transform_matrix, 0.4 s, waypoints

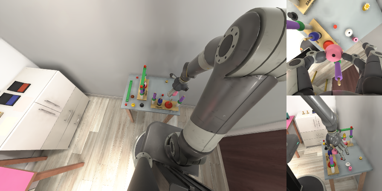R 464 58 185, 3 7 -100, 82 -57 -1, 47, tips 0 -37 160, 30 95 176, 0 33 161, -30 97 175. Camera 2 177 870, 46 15 -88, 31 -95 0
matrix: 0.573 0.819 0.033 0.464 0.816 -0.574 0.072 0.058 0.078 -0.014 -0.997 0.185; gripper: 0.047; thumb: 0.000 -0.037 0.160; index: 0.030 0.095 0.176; middle: 0.000 0.033 0.161; ring: -0.030 0.097 0.175

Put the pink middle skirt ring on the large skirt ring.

matrix: 0.414 0.910 0.006 0.422 0.908 -0.414 0.070 0.055 0.066 -0.024 -0.998 0.179; gripper: 0.032; thumb: 0.000 -0.030 0.157; index: 0.030 0.096 0.176; middle: 0.000 0.022 0.157; ring: -0.030 0.095 0.176
